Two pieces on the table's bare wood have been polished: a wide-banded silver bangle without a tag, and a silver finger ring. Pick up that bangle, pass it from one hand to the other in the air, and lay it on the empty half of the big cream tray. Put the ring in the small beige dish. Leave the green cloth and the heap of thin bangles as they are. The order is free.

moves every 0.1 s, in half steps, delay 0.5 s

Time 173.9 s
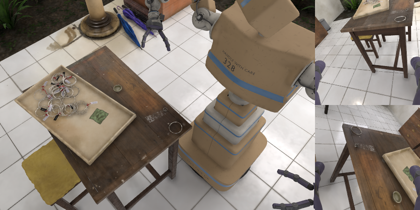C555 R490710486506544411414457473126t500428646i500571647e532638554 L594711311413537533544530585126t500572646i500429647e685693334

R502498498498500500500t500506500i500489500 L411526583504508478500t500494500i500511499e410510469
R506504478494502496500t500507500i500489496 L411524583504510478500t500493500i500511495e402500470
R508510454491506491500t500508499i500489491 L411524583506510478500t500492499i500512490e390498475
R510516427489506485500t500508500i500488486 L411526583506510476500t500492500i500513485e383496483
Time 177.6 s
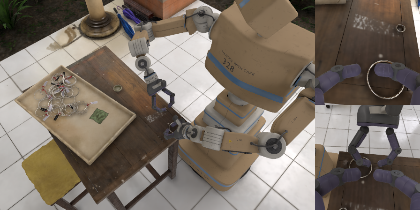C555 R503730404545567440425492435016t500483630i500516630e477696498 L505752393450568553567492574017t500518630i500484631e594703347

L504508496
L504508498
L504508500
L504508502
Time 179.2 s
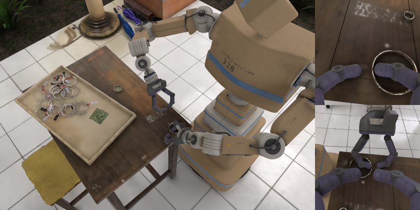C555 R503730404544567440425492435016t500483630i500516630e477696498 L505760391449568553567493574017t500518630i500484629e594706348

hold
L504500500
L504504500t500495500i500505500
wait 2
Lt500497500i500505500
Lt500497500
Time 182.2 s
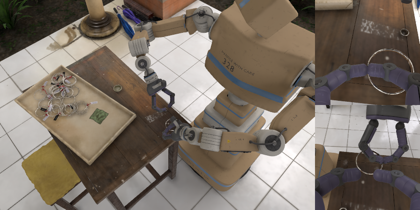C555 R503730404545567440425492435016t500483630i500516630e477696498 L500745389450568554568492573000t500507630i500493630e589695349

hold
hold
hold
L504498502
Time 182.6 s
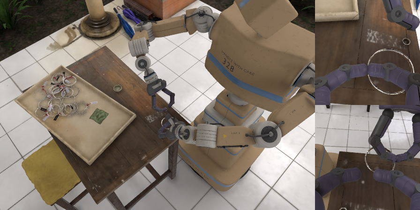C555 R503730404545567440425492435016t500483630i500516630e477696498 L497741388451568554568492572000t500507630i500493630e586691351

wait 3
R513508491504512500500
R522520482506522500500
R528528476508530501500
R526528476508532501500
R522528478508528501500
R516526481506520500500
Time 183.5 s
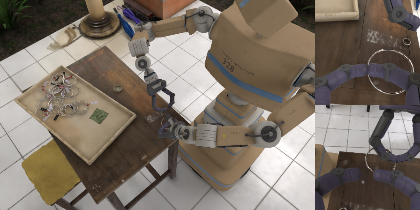C555 R503731404544567440424492435016t500483630i500516630e477696498 L497741388451568554568492573000t500507630i500493630e586691352

R511522487502512500500
R509514491
R506506494
hold
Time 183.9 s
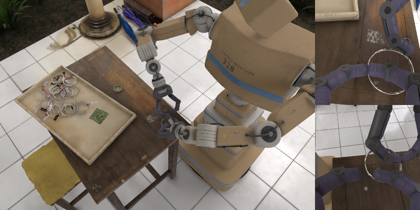C555 R508737399532571437413495451016t500483630i500516630e478700495 L497741388451568554568492573000t500507630i500493630e586691352

R502498500
hold
Rt500506500i500495500
hold
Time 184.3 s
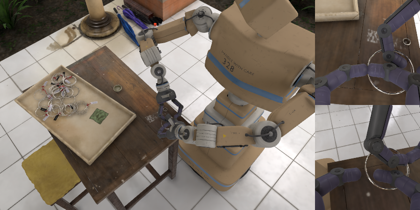C555 R509741397527571435409496458016t500483630i500516630e479703492 L497741388451568554568492573000t500507630i500493630e586691352

hold
Rt500504500i500495500
Rt500503500i500495500
Rt500501500i500495500
Rt500498500i500495500
Rt500506495i500490493
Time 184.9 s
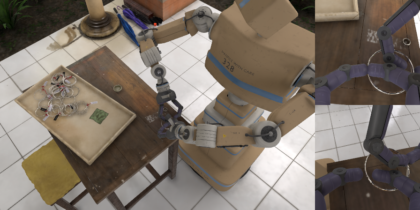C555 R509741396527571435409496458009t500487630i500513630e480704492 L497741388451568554568492573000t500507630i500493630e586691352

Rt500514490i500481485
Rt500519485i500475477
Rt500517488i500476479
Rt500516489i500474478
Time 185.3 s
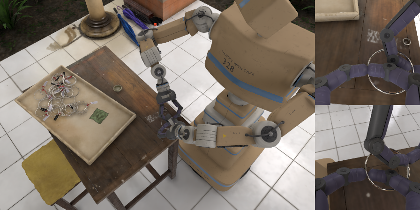C555 R509741397527571435409496458001t500490631i500508631e480704492 L497741388451568554568492573000t500507630i500493630e586691352

Rt500515491 L506498500t500490494i500517488
Rt500516489 Lt500488492i500520485
Rt500517488i500475479 Lt500486490i500522482
Rt500516488 Lt500484488i500525478
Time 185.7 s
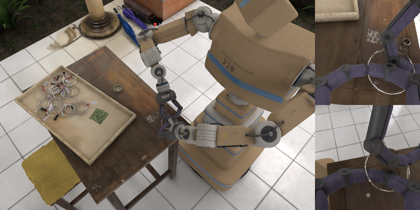C555 R509741396527571436410496458000t500493627i500506629e480704492 L497741388451568554568492573000t500507630i500493630e586691352

Rt500510492i500482486 Lt500482486i500527475
Rt500498498i500498495
Rt500490502i500511500 Li500528475
Rt500489502i500513501 Lt500482486
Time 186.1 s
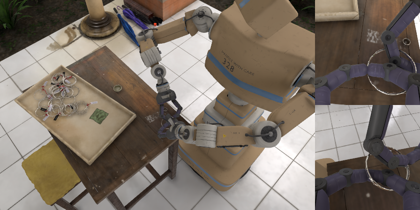C555 R509741396527571436410496458000t500494628i500504629e480704492 L497741388451568554568492573000t500507630i500493631e586691352

Ri500515502
Ri500508501 Lt500483487i500526477
Rt500499500i500502501 Lt500486490i500522482
Ri500499500 Lt500490493i500518487
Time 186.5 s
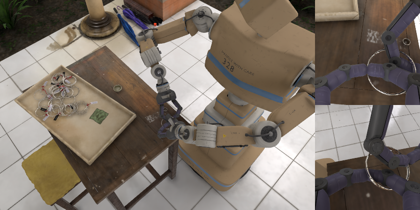C555 R509741396527572436410496458000t500493628i500504629e480704492 L497741388451568554568491573000t500507630i500493631e586691352

Ri500498500 Lt500491494i500515489
hold
R504494500
R502490500
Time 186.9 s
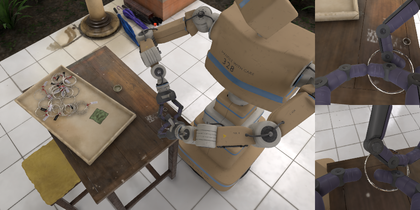C555 R509741396527571435409496458017t500483630i500517630e480704492 L497741388451568554568492573000t500507630i500493630e586691352

R502490500
hold
hold
R504498502500496500500
R506500502500492500500t500505500i500495500
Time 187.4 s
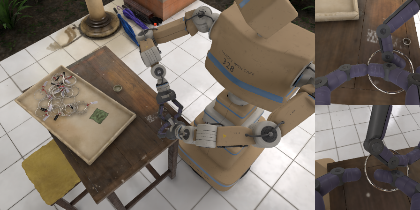C555 R509741397527571435409496458016t500483630i500516631e480703492 L497741388451568554568492573000t500507630i500493631e586691352

hold
Ri500495500
Rt500503500i500495500
Rt500503500i500495500
Rt500503500i500495500
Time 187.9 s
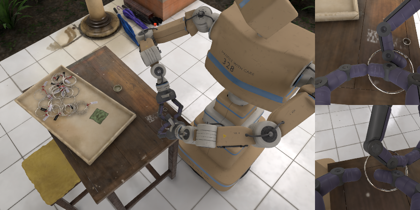C555 R509740397528571436410496457016t500483630i500516631e479703492 L497741388451568554568492573000t500507630i500493631e586691352

Rt500504500i500499500
Rt500504500
Rt500503497i500493496
Rt500509492i500481487
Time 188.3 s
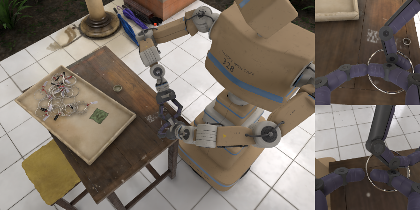C555 R509741397529571436411496455006t500488630i500511631e479703492 L497741388451568554568492573000t500507630i500493631e586691352

Rt500515487i500473478
Rt500518485i500472476
Ri500472477
Rt500519485 Lt500489493i500518487
Lt500487491i500520484
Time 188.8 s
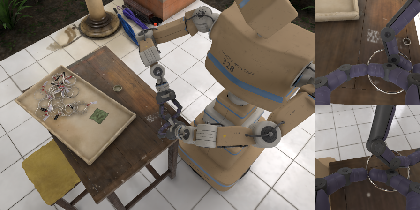C555 R509741397529571437411496454001t500492631i500509631e479703492 L497741388451568554568492573000t500507630i500493631e586691352

Lt500485489i500523481
Lt500484487i500525478
Lt500487491i500521484
Lt500495497i500508495
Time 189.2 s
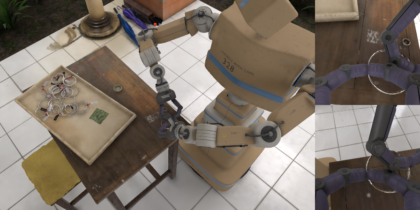C555 R510741397530571437411496454000t500491630i500506630e479703492 L497741388451568554568492572000t500507630i500493631e586691352

Lt500501500i500499500
Lt500503500i500497500
Lt500506500i500494500
Lt500509500i500492500
Lt500506499
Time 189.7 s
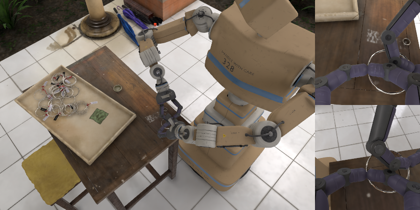C555 R510741397530572437411496454000t500491630i500506630e479703491 L497741388451568554569492572000t500507631i500494631e586691352

Lt500503499
hold
hold
L506494500
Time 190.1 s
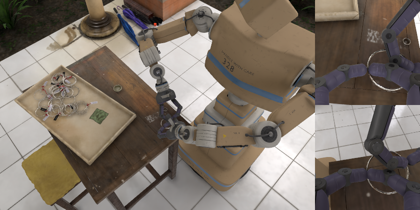C555 R509741397529571437411496454000t500492630i500506631e479703492 L497741388451568554568492573004t500511631i500490631e586691352

L511482493t500499500
L519468483
L528452472
R500498500 L537444465
R478498498500510500500 L546446453
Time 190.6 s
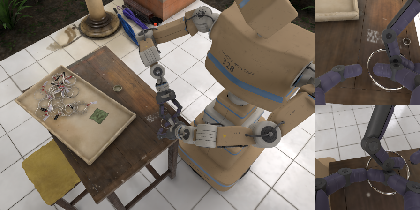C555 R509741397529571436411496455000t500492630i500506631e479703492 L497741388451568554568492573014t500516630i500485631e586691352

R452498498498520500500 L552456446t500506500i500494500
R426498498496530500500 L557466442t500518502i500482501e546482453
R408498497496538502500 L555472444t500521509i500471516e548476456
R398498494496542502500 L550478452t500532515i500465515e541478463
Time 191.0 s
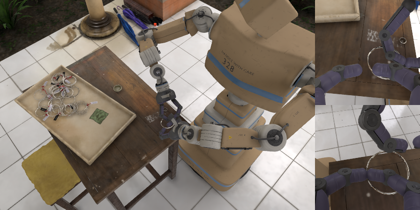C555 R509741397529571436411496455000t500492630i500506631e479703492 L501734384450568554568492573013t500515630i500485631e589689348

R394498494494542502500 L541480459t500533513i500462512
R392500493494544502500 L535484469t500534508i500471504
R390500495494546502500 L528486474t500521503i500478501e521482484
R392498493494546502500 L517492485t500514500e513480489
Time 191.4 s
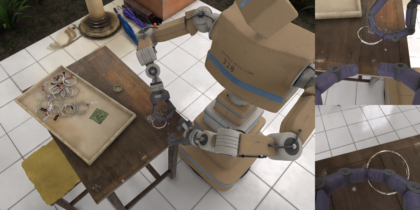C555 R498741396520570432405496469000t500492630i500506631e479703495 L511726373450568554568492573033t500525631i500476632e597687338

R390498493494546502500 Lt500506499i500496499e502490498
R392498493494544502500
R392496492494544502500
R392496490494544502500e509522457
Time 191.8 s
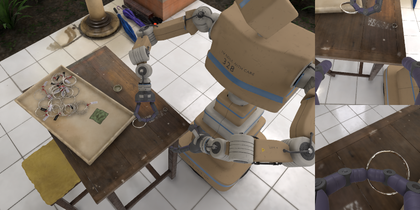C555 R475741394498568427400495498000t500492630i500506631e480703499 L518723365450568554568492573116t500565647i500433647e605684332

R392496490494546502500e516534445
R394502492494546502500e519536437
R398504492494544502500e521530433
R406514493494540502500e519520433
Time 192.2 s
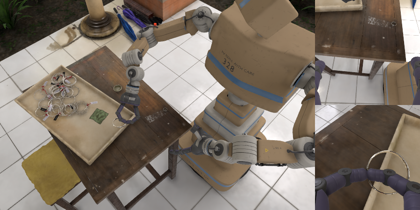C555 R451742393475565428404496529000t500492630i500506631e480704497 L519722363451568554568492573126t500574646i500427647e607682330

R420524492496536502500
R440532493498526502500
R454534494498516502500
R472532498
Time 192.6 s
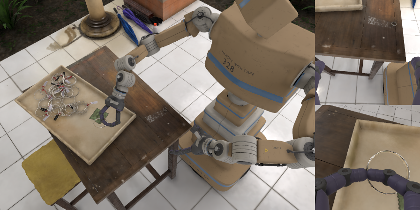C555 R428742391454562436418498557000t500492630i500506631e482709488 L519722363451568554568492573126t500575646i500426646e607682330

R484524499500502504500
R494512500
hold
hold
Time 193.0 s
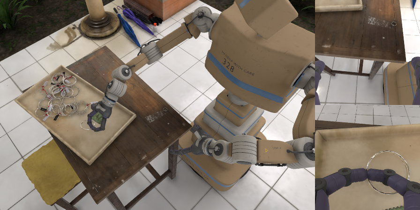C555 R412749390442562446432500573000t500492630i500506631e485711477 L519722363451568554568492573126t500575646i500426646e607682330

R506496500
hold
R506500500
R506504498
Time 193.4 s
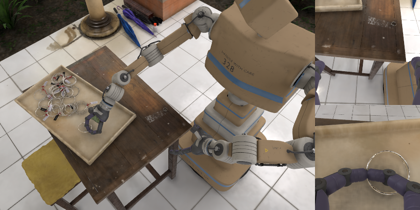C555 R408754390440561447433500575000t500492630i500506631e486710472 L519722363451568554568492573126t500575646i500426646e607682330

R508508497
R506506498
R506506500
R504506502500500498500
R504508502
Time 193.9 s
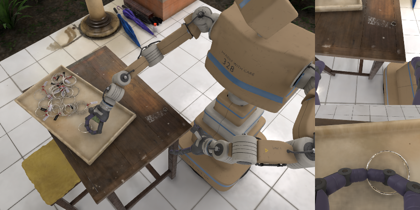C555 R408754390440560447433499575000t500492630i500506631e486710472 L519722363451568554568492573126t500575646i500426646e607682330

R504508502
R504494502
hold
hold
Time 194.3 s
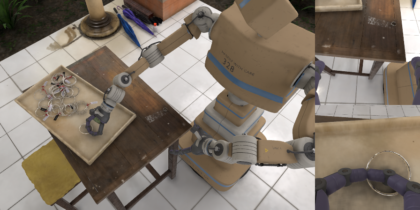C555 R409756389440560447433499574000t500492630i500506631e487711471 L519722363451568554568492572126t500575646i500426646e607682330

hold
hold
hold
Rt500515487i500478482
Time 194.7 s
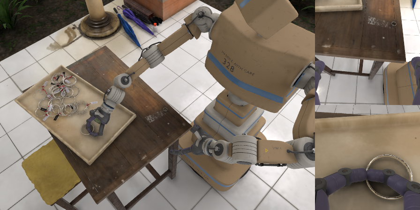C555 R409757389441561447433500574000t500492630i500506630e487711471 L519722363451568554568492572126t500575646i500426646e607682330

Rt500506496i500490495
Rt500499500i500501500
Rt500497500i500503500
Rt500495500i500505500
Rt500492500i500510500
Rt500495500i500508500
hold
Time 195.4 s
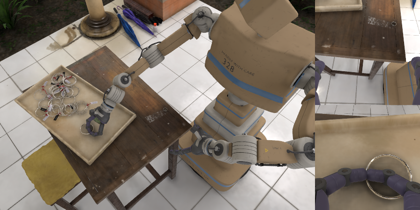C555 R409757389441561447433500574000t500492631i500505631e487711471 L519722363451568554568492572126t500575646i500426646e607682330

Ri500502500
hold
R506494500
R508474503
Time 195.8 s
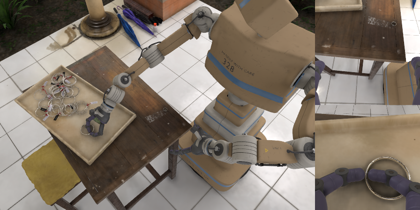C555 R409757389441561447433500574006t500487631i500510631e487711471 L519722363451568554568492573126t500575646i500426646e607682330

R514450505500498500500
R531430512500488500500
R555424520502476500500t500496499i500504500
R582440535504464500500t500490501i500510500e487502567
R603464542506454498500i500510500e492506574
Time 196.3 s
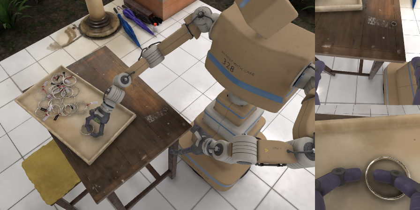C555 R409756389441561447433500574014t500484631i500515631e487711471 L519722363451568554568492572126t500575646i500426646e607682330

R617486547506448498500t500493500e496510574
R621498546506448496500t500498499e501508568
R623502546506448496500
R623500546506448496500
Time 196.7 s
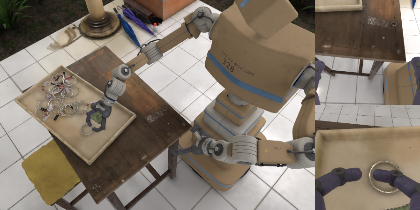C555 R415745391445561443428500569015t500484630i500515631e485711479 L519722363451568554568492572126t500575646i500426646e607682330

R623500546506448496500
R623500546506446496500e502486550
R619502543506448496500e498476548
R623502544506448496500e496472546
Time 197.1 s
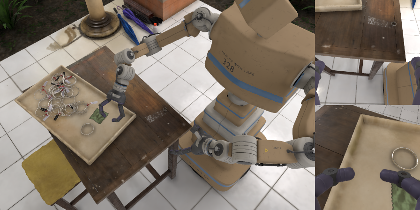C555 R437741399465563431410497542034t500474630i500525631e484713495 L519722363451568554568492572126t500575646i500426646e607682330

R619504542506450496500e497474540
R611508539506452496500e498480528
R596520534504456496500e498484520
R580530528504462496500e501492512
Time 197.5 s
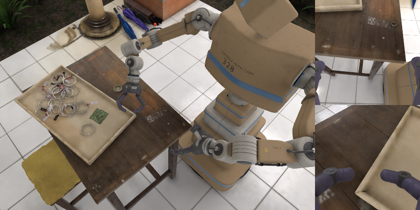C555 R461741408491566426400496509034t500474630i500525631e485713507 L519722363451568554568492572126t500575646i500426646e607682330

R561538521502474498500
R545540516502486498500
R531538510500494498500
R521530508
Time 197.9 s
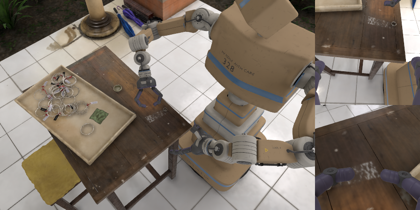C555 R485743417516570430403497476034t500474630i500525631e485708516 L519722363451568554568492572126t500575646i500426646e607682330

R512516503
R506504500
hold
hold
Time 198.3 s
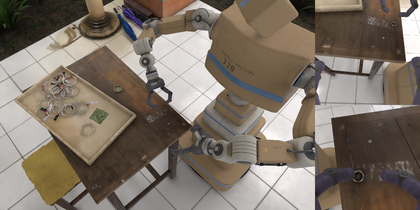C555 R498751422529571436409499458034t500474630i500525631e486708519 L519722363451568554568492572126t500575646i500426646e607682330

R502506502
R502516502
R502518502
R502514502
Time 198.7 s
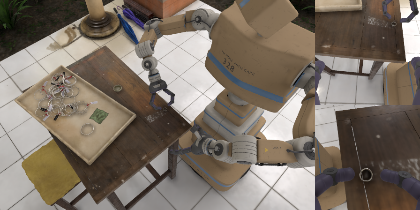C555 R500755423530570436410500457034t500474630i500525631e488710520 L519722363451568554568492572126t500575646i500426646e607682330

hold
R502500500
hold
Rt500507500i500495500
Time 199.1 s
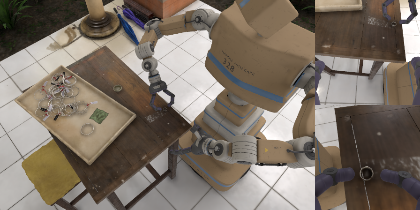C555 R500758423531570436410500457034t500474630i500525631e488710521 L519722363451568554568492573126t500575646i500426646e607682330

hold
Ri500495500
Ri500495500
Ri500495500
R504498500502500500500t500496500i500495500
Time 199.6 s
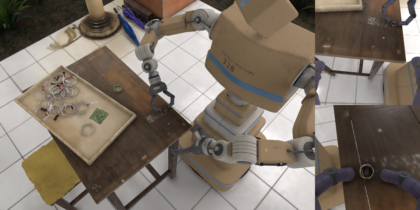C555 R500759423530570436410500457034t500475630i500525631e489711521 L519722363451568554568492572126t500575646i500426646e607682330

Ri500495500
Ri500495500
Ri500495500
Ri500495500
